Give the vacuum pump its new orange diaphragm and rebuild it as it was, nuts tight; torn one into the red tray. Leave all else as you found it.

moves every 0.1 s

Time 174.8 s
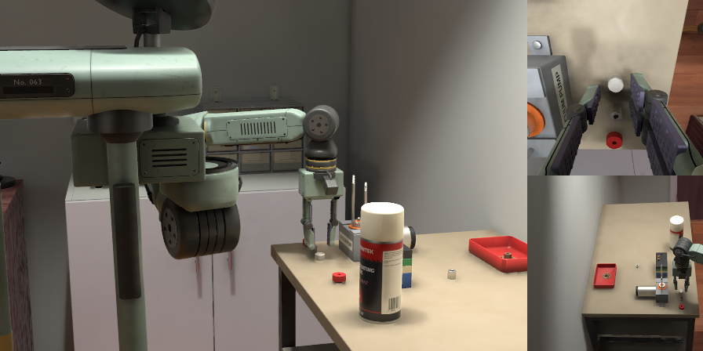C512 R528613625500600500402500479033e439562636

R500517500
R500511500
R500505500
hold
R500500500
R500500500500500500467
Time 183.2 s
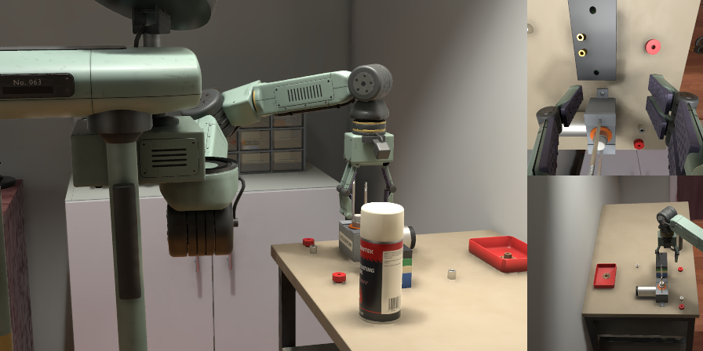C512 R549590603500600500402500479072e469549638

R523505474
R518506479
R513508484
R508508491
R504507496
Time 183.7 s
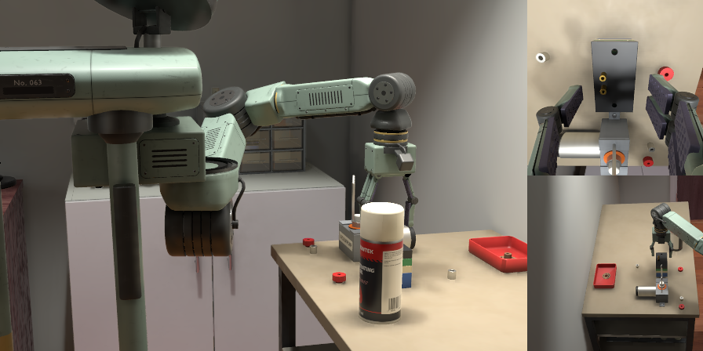C512 R558594592500600500402500478072e481548637

R501504499
hold
hold
R500505500
R500511500
R500520500
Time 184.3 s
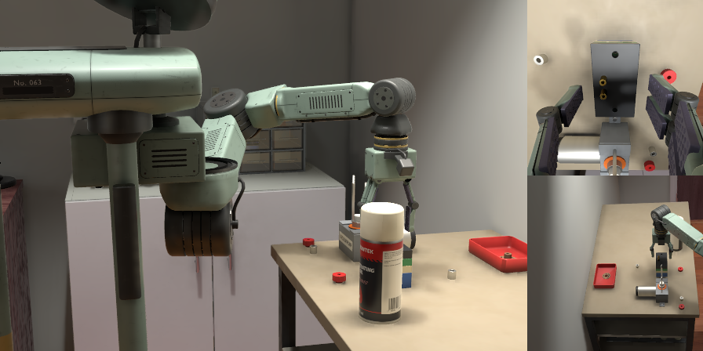C512 R558597592500600500402500478072e481549637

R500527500
R499531500
R500530500
R500526500
R500520500
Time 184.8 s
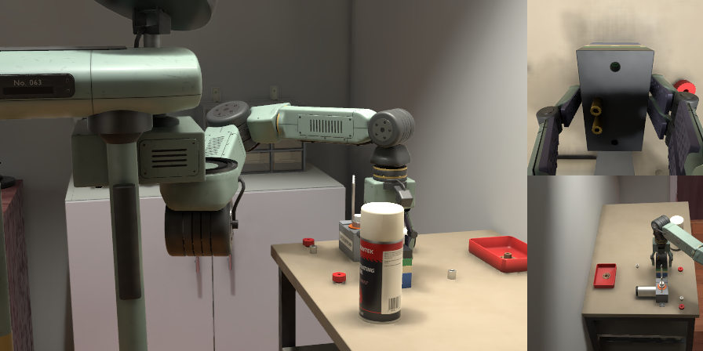C512 R558610592500600500402500478072e482556640

R500514500
R500509500
hold
hold
R500500500
R500500500500500500460
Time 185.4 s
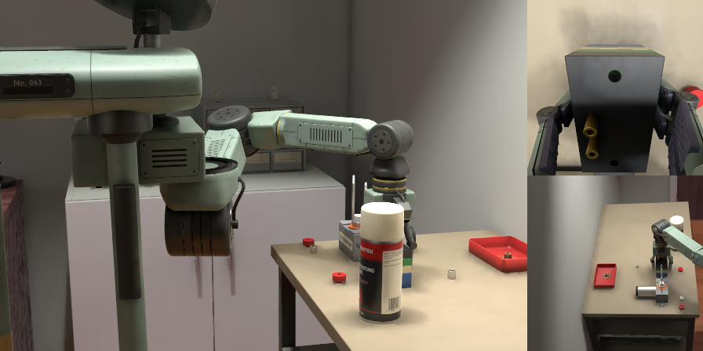C512 R558616592500600500402500478072e482558640

R500500500500500500460
R500500500500500500460
R500500500500500500460
R500500500500500500460
R500500500500500500490
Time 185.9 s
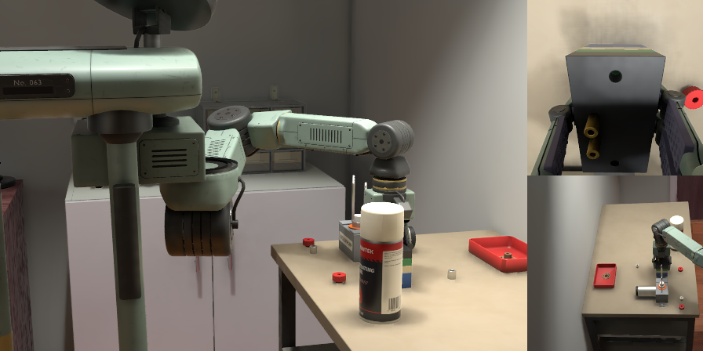C512 R558616592500600500402500478057e482558641

R500500500500500500490
R500500500500500500490
hold
hold
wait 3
R500495500
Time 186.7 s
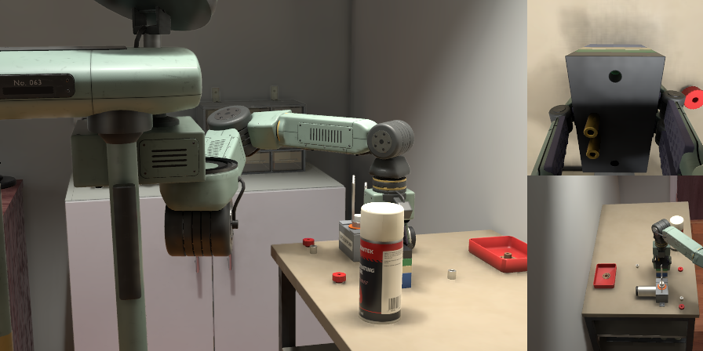C512 R558616592500600500402500478056e482558641

R500487500
R500476500
R500467500
R500462500
R500461500
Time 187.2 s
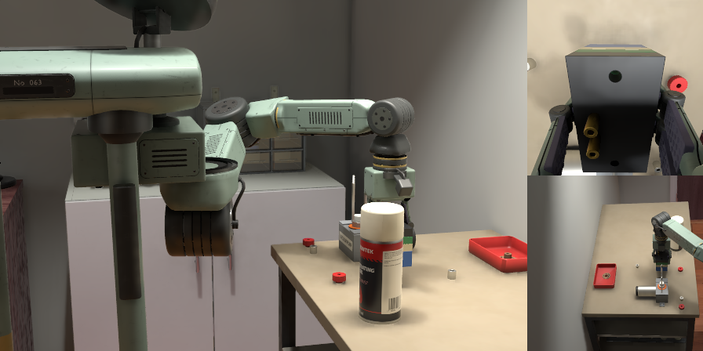C512 R558603592500600500402500479056e481552639

R500461500
R500461500
R500462500
R500462500
R500463503
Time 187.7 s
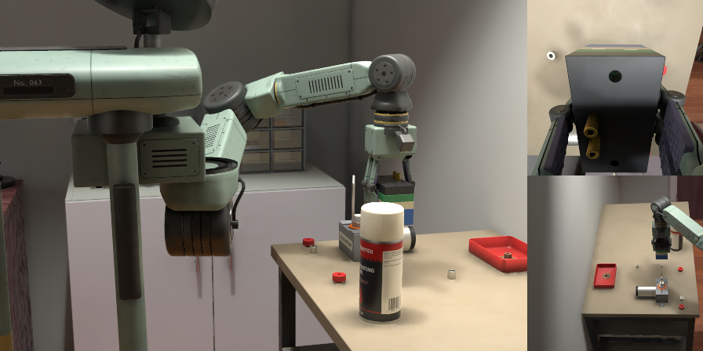C512 R558583592500600500402500478056e482544635

R499463508e502492496
R496469517
R494477526
R493487532
R493495535
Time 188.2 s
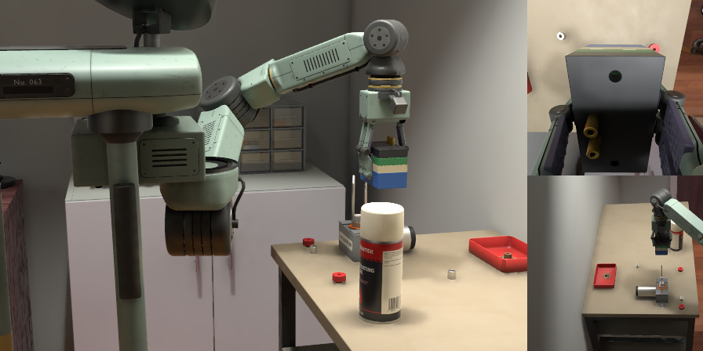C512 R556569603500600500402500479056e479543635

R493499537
R493499537
R492499538
R492499537e485500500
R492499535e485498499
